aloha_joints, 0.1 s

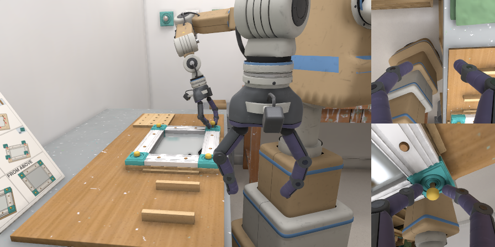R joints 92 53 -118 132 -60 0 -52, 198 -256 68, -25 21 -94, -80 -59 8, 26, tips 0 -23 145, 0 20 146. L joints 120 50 -125 114 -72 12 -52, 356 348 170, 0 0 -100, 92 -40 0, 58, tips 0 38 146, 0 -37 146. Torso joints 530. Base. Camera 540 641 374, -24 -92 -30, -96 26 -3
[2.091, 0.865, -2.175, 1.992, -1.249, 0.206, -0.916, 0.46, 0.000, 0.038, 0.146, 0.000, -0.037, 0.146, 1.609, 0.927, -2.062, 2.298, -1.053, 0.006, -0.905, 0.21, 0.000, -0.023, 0.145, 0.000, 0.020, 0.146, 0.530, 0.000, 0.000, 0.000]

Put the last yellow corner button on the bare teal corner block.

[2.091, 0.865, -2.174, 1.992, -1.249, 0.206, -0.916, 0.46, 0.000, 0.037, 0.146, 0.000, -0.037, 0.146, 1.609, 0.928, -2.062, 2.301, -1.053, 0.002, -0.903, 0.22, 0.000, -0.025, 0.147, 0.000, 0.020, 0.146, 0.530, 0.000, 0.000, 0.000]
